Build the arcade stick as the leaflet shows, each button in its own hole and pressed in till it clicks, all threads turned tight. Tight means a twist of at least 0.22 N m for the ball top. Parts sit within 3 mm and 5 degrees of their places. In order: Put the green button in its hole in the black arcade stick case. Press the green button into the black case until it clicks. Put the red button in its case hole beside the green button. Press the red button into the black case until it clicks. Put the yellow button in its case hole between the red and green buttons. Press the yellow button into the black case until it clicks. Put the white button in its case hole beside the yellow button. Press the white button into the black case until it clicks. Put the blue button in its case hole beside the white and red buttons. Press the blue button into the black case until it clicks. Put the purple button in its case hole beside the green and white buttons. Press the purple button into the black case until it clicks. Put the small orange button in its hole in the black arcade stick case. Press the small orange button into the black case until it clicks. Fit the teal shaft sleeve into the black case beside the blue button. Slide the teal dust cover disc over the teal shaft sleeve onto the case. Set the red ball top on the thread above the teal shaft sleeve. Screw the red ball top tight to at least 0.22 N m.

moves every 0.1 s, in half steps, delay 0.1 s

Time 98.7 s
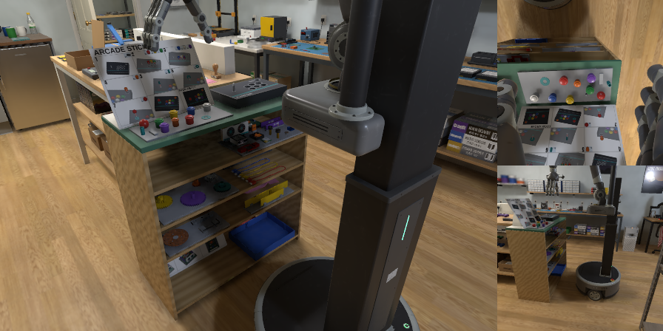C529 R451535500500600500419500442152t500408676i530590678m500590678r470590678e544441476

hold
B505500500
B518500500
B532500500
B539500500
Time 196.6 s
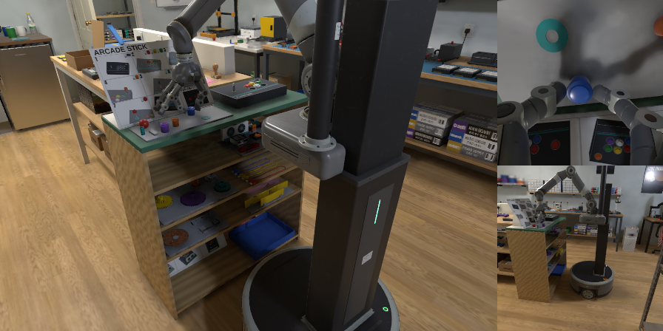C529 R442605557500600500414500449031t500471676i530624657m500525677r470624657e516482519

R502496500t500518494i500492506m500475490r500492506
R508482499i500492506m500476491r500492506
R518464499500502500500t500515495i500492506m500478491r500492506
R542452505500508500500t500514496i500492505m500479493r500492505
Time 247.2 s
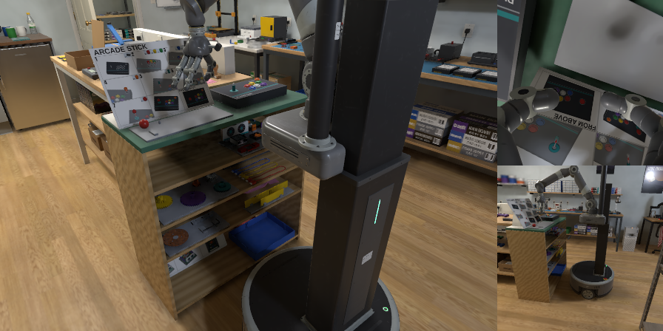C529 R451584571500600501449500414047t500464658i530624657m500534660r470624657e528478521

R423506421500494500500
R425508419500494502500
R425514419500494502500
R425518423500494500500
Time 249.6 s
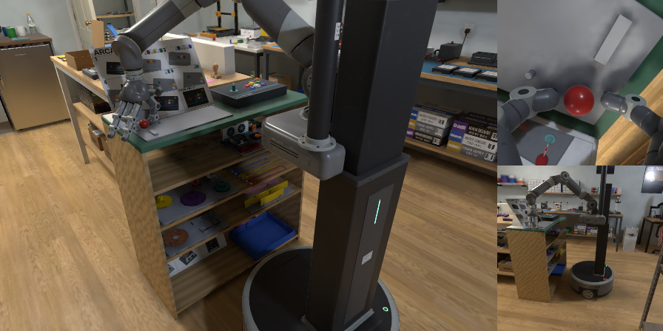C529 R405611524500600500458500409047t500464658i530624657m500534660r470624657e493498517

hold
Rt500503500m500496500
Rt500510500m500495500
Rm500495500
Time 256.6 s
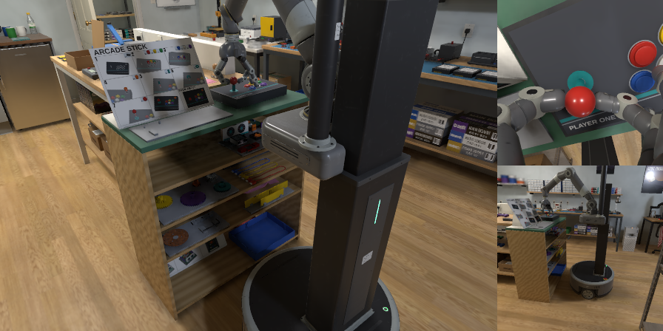C529 R483595604500600500599500512028t500473657i530594676m500525659r470595676e513484520

R500500502500598500500
R500500500502598500500e479506489
R500500500500600500500
R500500502500600500500
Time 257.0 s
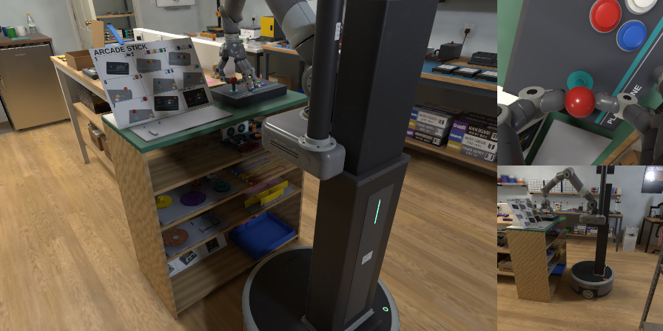C529 R483595604500600500585500448028t500473657i530594676m500525659r470595676e509485518

R500500502500592498500
R500500500500556500500
R500500500500518500500
hold
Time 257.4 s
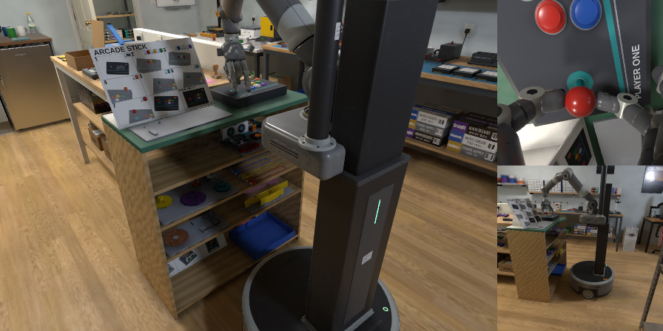C529 R483595604500600500538500407028t500473657i530594676m500525659r470595676e503488516

hold
Rt500502500m500496499
R500500500500496500500t500500501m500499500
R500500500500484500500t500498500m500501500
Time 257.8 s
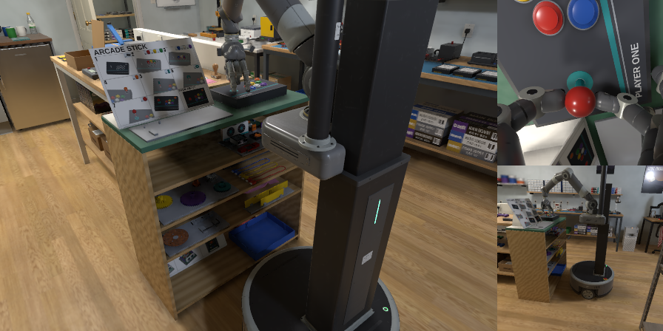C529 R483595604500600500537500407029t500473657i530594676m500525659r470595676e503488516

R500500500500468500500t500497500m500502500
R500502500500436500500t500496500m500504500
R500500500500406500500t500496500
R502500502500394500500i500502499r500502499
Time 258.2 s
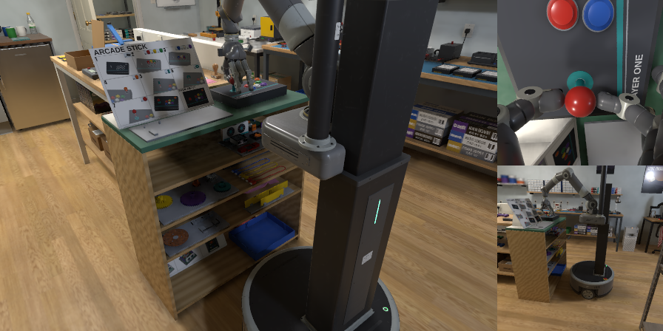C529 R483595604500600500562500421034t500470658i530594676m500528660r470595676e505487517

R500500500500392500500i500514492m500502500r500515492
R500500500500394500500i500520489r500520489
R500498500498394502500i500518490r500522486
R500498500498392502500i500513491r500516489
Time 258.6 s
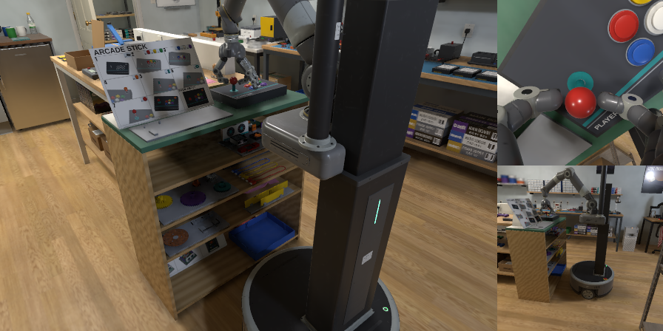C529 R483595605501600501600499492040t500467658i530605670m500530660r470606670e512484520

R500500500500394500500i500512491r500511491
R500500498500394500500
R500500500500394500500r500503497
R502500500500394500500i500502498r500502498
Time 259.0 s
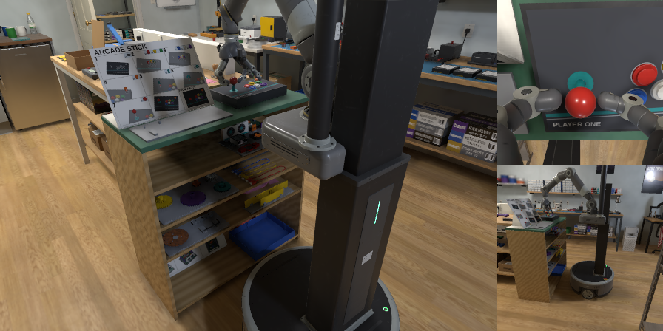C529 R483595604500600500573500568040t500467658i530623659m500531660r470623659e518483523

R500500500498394500500
R500500500498394500500
R500500500500394500500
R500500500500396500500
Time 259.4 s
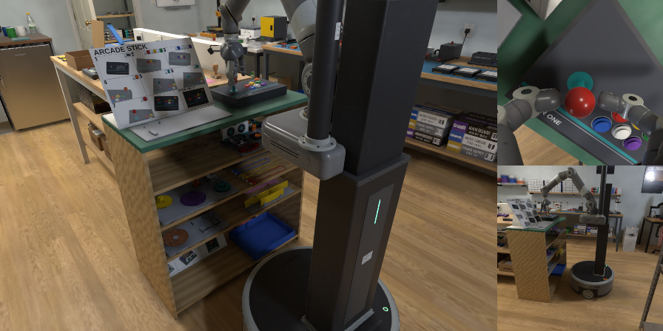C529 R483595605500600500499500600040t500467658i530624657m500531660r470624657e524482526

R500500500498398500500
R500500500498398500500
R500500500500402500500
R500500498500434500500
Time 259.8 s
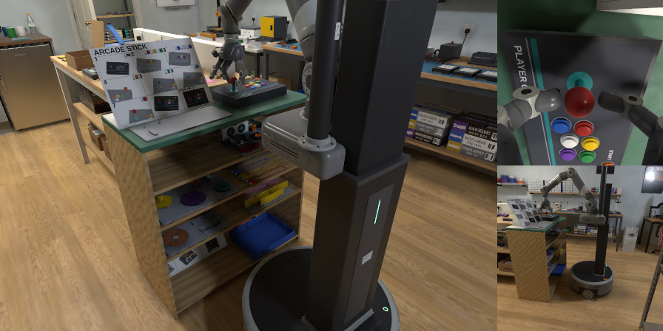C529 R483595605500600500427500569040t500467658i530625657m500531660r470625657e529482529

R500500500500476500500
hold
hold
Rt500503500m500498500
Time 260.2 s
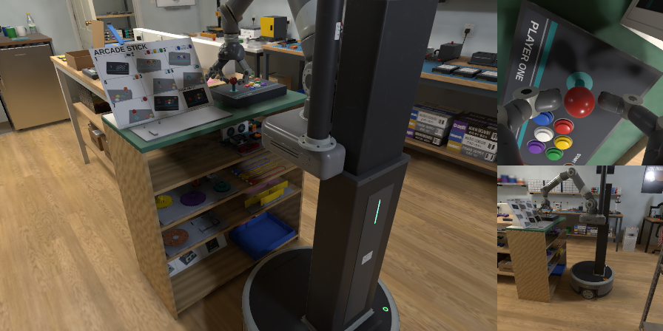C529 R483595605500600500410500544040t500467658i530625657m500531660r470625657e530482530

Rt500506500m500495500
hold
Rm500495500
Rt500500499m500499499
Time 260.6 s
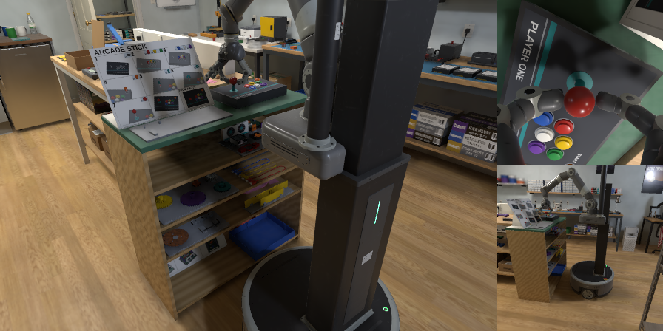C529 R483595605500600500411500545033t500471658i530625657m500527660r470625657e530482530

R500500500t500505497i500496504m500490495r500496504
Rt500512494i500493506m500480490r500493506
Rt500515492i500493506m500476487r500493506
R500498500500502500500t500513494i500492506m500480490r500492506
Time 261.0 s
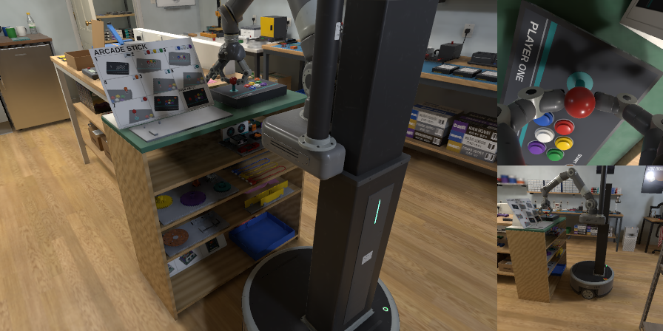C529 R483595605500600500411500545028t500472657i530620661m500524659r470620661e530482530

R500496500500534500500t500513495i500492506m500480491r500492506
R500496500500574500500t500512496i500492506m500482492r500492506
R500498500500596500500t500511496i500492505m500484493r500492505
R500498500500600500500t500509496i500492505m500486494r500492505
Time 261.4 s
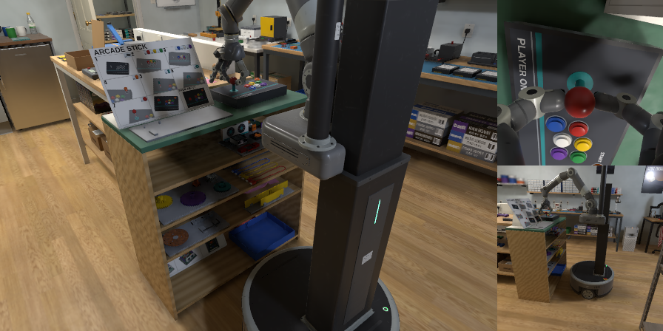C529 R483595605500600500433500575028t500473657i530611668m500524659r470611668e529482529

R500498500500600500500t500508497i500492505m500487495r500492505
R500498500500600500500t500507497i500492505m500489495r500492505
R500498500500600500500i500493504m500490496r500493504
R500498500500600500500t500506497i500496502
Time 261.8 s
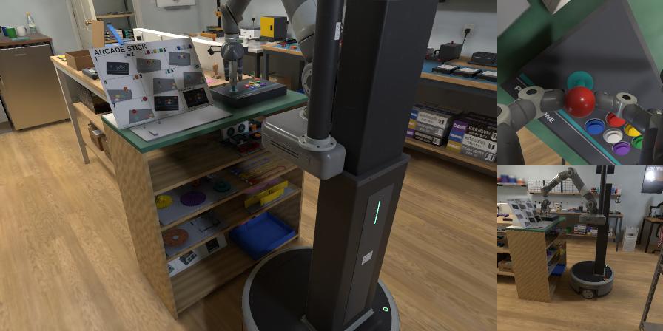C529 R483595605500600500505500600028t500472657i530602673m500524659r470602673e524482526

R500498500500600500500t500506498m500491497
R498498500500600500500i500498500r500498501
R498498500500598498500t500506498m500492497
R498500500500598498500i500497501
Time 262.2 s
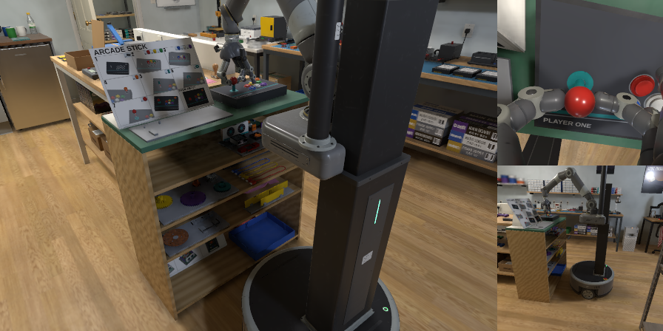C529 R483595604500600500573500568029t500472658i530598675m500524660r470598675e519483524

R498500500500600500500t500505498i500497501r500499500
R500498500500600500500r500499500
R500500502500600500500r500499500
R500500502502600498500r500498501
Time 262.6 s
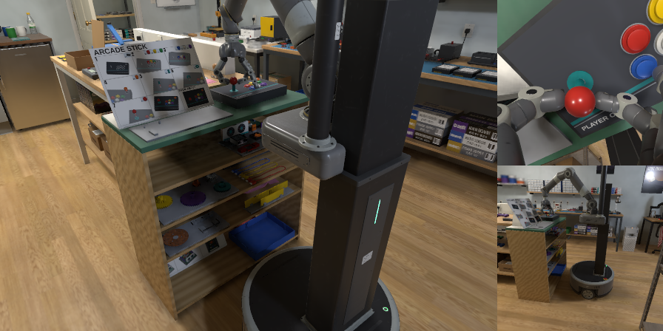C529 R483595604500600499600500497029t500472658i530595676m500525660r470597676e513484521

R500498500500600498500e477508489
R500498502500598500500
R500500502500598500500
R500498500500598500500
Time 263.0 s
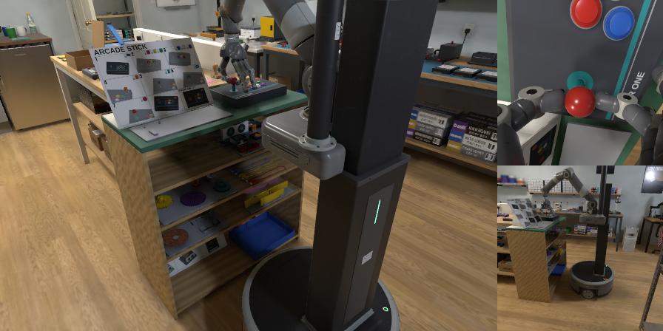C529 R483595604500600500570500428029t500472658i530594676m500525660r470595676e508486518

R500498502500566500500
hold
hold
Rm500492496
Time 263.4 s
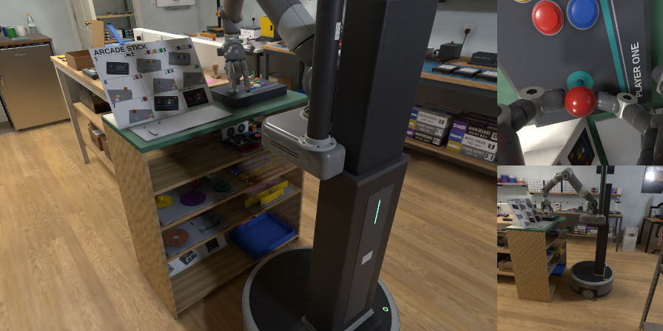C529 R483595604499600500537500407029t500472658i530594676m500525660r470595676e503488516

R500498500500496498500t500502499m500496499
R500498500500484500500t500499500m500501500
R500498500500466500500t500498500m500502500
R502500500500434500500t500496500m500503500
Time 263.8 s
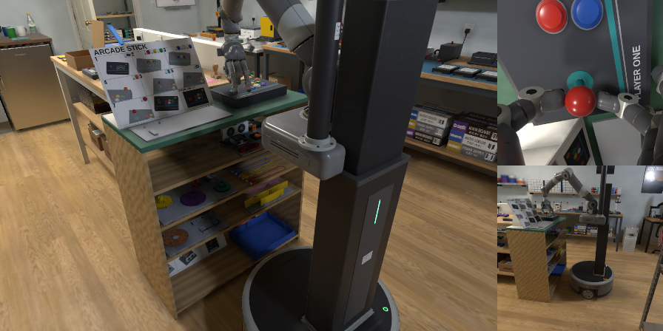C529 R483595604500600500545500411031t500472658i530594676m500526661r470595676e503488516

R500500500500406500500t500495500m500503500
R502500500500394500500t500496500i500513494m500504500r500512493
R500500500500392500500i500517491r500517491
R500500500500392500500i500517490r500523485
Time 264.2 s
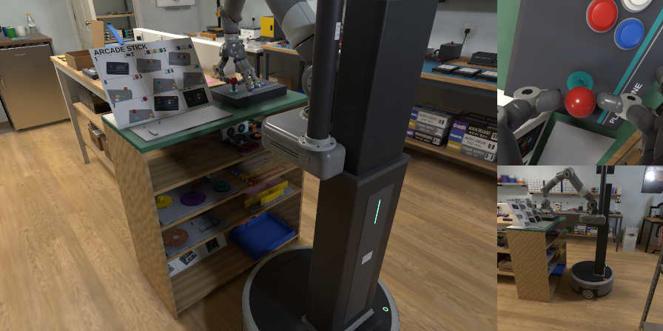C529 R483595605500600500592500462039t500467658i530601674m500530661r470600674e509485518

R500500500500394502500i500516489r500517488
R500500500498394502500i500514490r500512491
R500500500498394500500i500511492r500508494
R500500500500394500500
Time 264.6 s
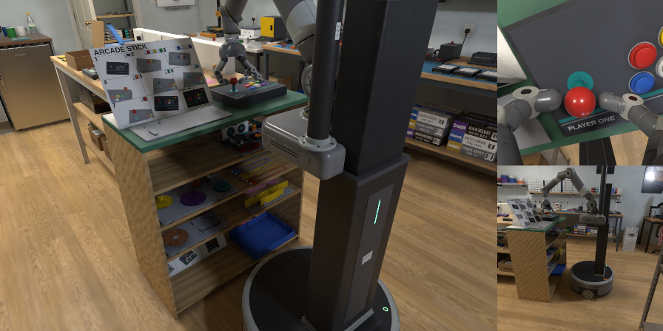C529 R483595605500600500590500543041t500467658i530621660m500531661r470622660e516483522

R500500498500394500500i500502498
R502498500500394500500
R500498500500394500500i500502498r500501499
R500500500498394500500i500503497
